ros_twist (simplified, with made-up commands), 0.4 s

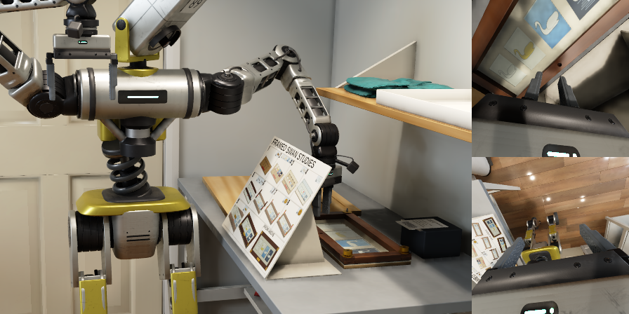R 306 -157 434, 0 0 -100, 0 -100 0, 110. L 94 491 86, 0 0 -100, 49 -87 0, 32. Base. Camera 1755 -278 600, -93 29 -20, 29 96 3

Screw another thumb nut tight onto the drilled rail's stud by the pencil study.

right_twist: {linear: {x: 0.000, y: 0.000, z: 0.000}, angular: {x: 0.00, y: 0.00, z: 0.00}}
right_gripper: {position: 0.110}
left_twist: {linear: {x: 0.000, y: 0.000, z: 0.000}, angular: {x: 0.00, y: 0.00, z: 0.00}}
left_gripper: {position: 0.032}
cmd_vel: {linear: {x: -0.212, y: 0.003}, angular: {z: -0.079}}
